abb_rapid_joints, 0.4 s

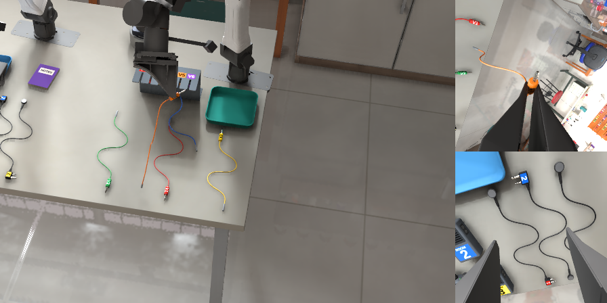R joints 0 26 72 83 89 -2, 399 -297 127, -1 2 -100, -3 100 2, 75. L joints 29 3 80 59 120 -50, 445 219 280, 71 18 -68, 63 29 73, 8. Camera 1633 582 1553, -63 -12 -77, -25 97 6
T_ROB_R: MoveAbsJ [0.2,25.6,71.8,83.1,89.0,-1.8], vmax, fine, tool0;
T_ROB_R: g_MoveTo 75.0;
T_ROB_L: MoveAbsJ [28.8,3.4,79.6,58.8,119.9,-50.5], vmax, fine, tool0;
T_ROB_L: g_MoveTo 8.4;

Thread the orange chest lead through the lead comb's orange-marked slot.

T_ROB_L: MoveAbsJ [27.5,1.8,80.7,65.3,128.8,-71.2], vmax, fine, tool0;
T_ROB_L: g_MoveTo 0.0;
